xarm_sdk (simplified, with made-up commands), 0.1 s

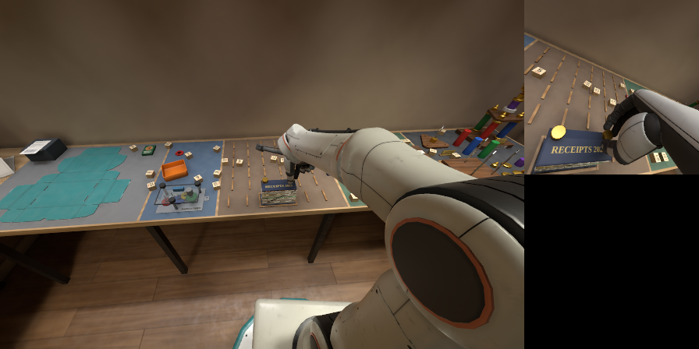R 587 57 878, 1 0 -100, 94 -34 0, 16, tips 21 47 177, 34 86 178, 9 83 178, -14 57 92, -30 56 83. Base. Camera 23 159 1433, 72 2 -69, 3 -100 0
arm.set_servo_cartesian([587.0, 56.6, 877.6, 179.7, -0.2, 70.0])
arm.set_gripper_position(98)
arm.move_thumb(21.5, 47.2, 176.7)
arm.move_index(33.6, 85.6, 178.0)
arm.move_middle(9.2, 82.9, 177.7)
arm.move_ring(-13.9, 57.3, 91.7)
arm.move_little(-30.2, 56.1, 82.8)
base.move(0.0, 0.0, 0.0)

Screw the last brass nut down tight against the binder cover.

arm.set_servo_cartesian([586.6, 57.2, 877.0, 180.0, -0.7, 57.9])
arm.set_gripper_position(0)
arm.move_thumb(22.3, 59.5, 173.5)
arm.move_index(32.6, 80.2, 176.5)
arm.move_middle(8.7, 79.6, 176.1)
arm.move_ring(-13.9, 57.1, 87.8)
arm.move_little(-29.1, 56.9, 78.9)
base.move(0.1, -0.1, 0.0)
